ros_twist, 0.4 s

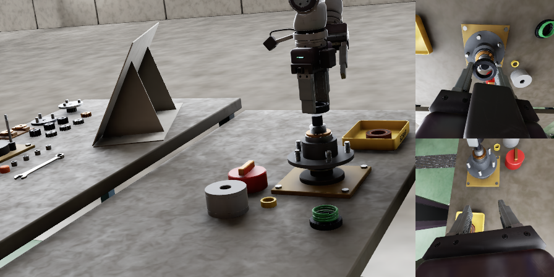R 387 -77 190, -4 64 -77, 100 5 0, 60. L 378 156 174, 1 0 -100, 31 95 0, 51. Base. Camera 115 1550 520, 33 -90 -27, -94 -31 -12

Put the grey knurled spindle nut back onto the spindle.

right_twist: {linear: {x: 0.000, y: 0.000, z: 0.000}, angular: {x: 0.00, y: 0.00, z: 0.00}}
right_gripper: {position: 0.060}
left_twist: {linear: {x: 0.001, y: 0.002, z: -0.009}, angular: {x: 0.00, y: 0.00, z: 0.00}}
left_gripper: {position: 0.040}
cmd_vel: {linear: {x: 0.000, y: 0.000}, angular: {z: 0.000}}
